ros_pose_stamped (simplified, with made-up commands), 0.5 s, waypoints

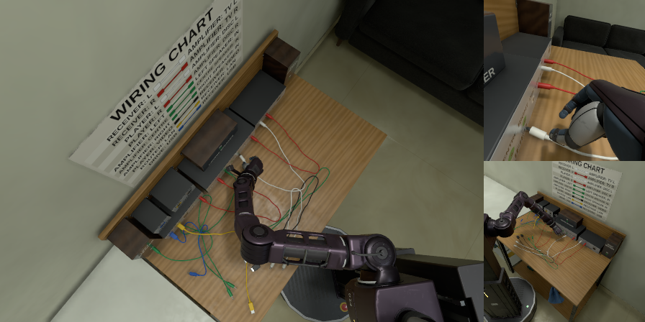R 350 -541 63, 24 -44 -87, -88 -48 0, 10, tips 13 23 105, 13 55 106, 5 37 63, -8 34 56, -17 33 50. Base. Camera 410 -252 1240, -3 -24 -97, -99 14 0
pose: {position: {x: 0.3501, y: -0.5407, z: 0.0631}, orientation: {x: 0.831, y: -0.493, z: 0.222, w: 0.134}}
gripper: {position: 0.0099}
thumb: {thumb_x: 0.0127, thumb_y: 0.0231, thumb_z: 0.1048}
index: {index_x: 0.0126, index_y: 0.0548, index_z: 0.1056}
middle: {middle_x: 0.0053, middle_y: 0.0366, middle_z: 0.0628}
ring: {ring_x: -0.0084, ring_y: 0.0338, ring_z: 0.0556}
little: {little_x: -0.0174, little_y: 0.0326, little_z: 0.0501}
base: {forward: 0.0000, left: 0.0000, turn_left: 0.000}

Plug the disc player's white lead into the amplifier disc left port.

pose: {position: {x: 0.3655, y: -0.5649, z: 0.0146}, orientation: {x: 0.831, y: -0.492, z: 0.222, w: 0.133}}
gripper: {position: 0.0100}
thumb: {thumb_x: 0.0128, thumb_y: 0.0229, thumb_z: 0.1048}
index: {index_x: 0.0124, index_y: 0.0553, index_z: 0.1056}
middle: {middle_x: 0.0052, middle_y: 0.0365, middle_z: 0.0628}
ring: {ring_x: -0.0077, ring_y: 0.0338, ring_z: 0.0552}
little: {little_x: -0.0175, little_y: 0.0327, little_z: 0.0495}
base: {forward: 0.0001, left: 0.0000, turn_left: 0.000}
